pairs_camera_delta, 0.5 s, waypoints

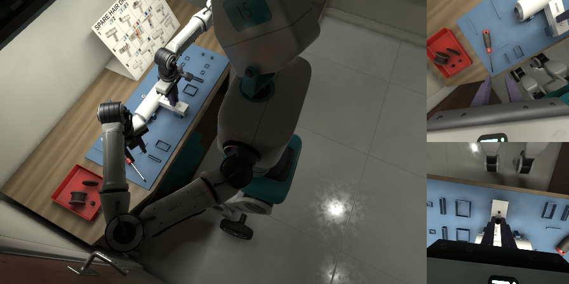R -168 -175 1205, -1 44 90, -46 80 -40, 15. L -262 40 966, 0 44 90, 75 -59 29, 38. Base. Camera 1091, 0 -44 -90

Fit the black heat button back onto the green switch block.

R: position x=+0 y=+0 z=+1 rotation rx=+0.3 ry=+0.0 rz=-0.5 grip=+15 | L: position x=-1 y=+0 z=+0 rotation rx=+0.3 ry=+0.0 rz=+0.1 | base forward=+0 left=+0 turn_left=+0.0
